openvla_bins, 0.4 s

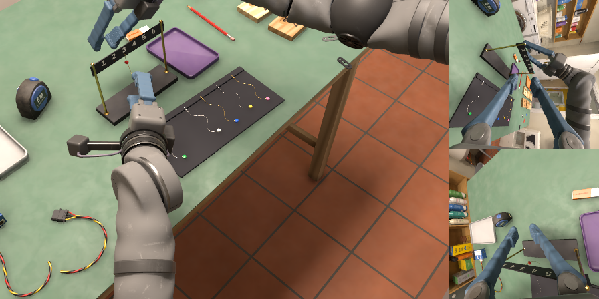R -239 -218 941, -60 48 63, 59 -26 76, 28. L -145 -100 809, -17 -61 77, 28 -78 -55, 30. Camera 748, 1 -60 -80

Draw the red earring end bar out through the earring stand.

160 110 78 128 128 128 57 128 128 128 128 128 128 62
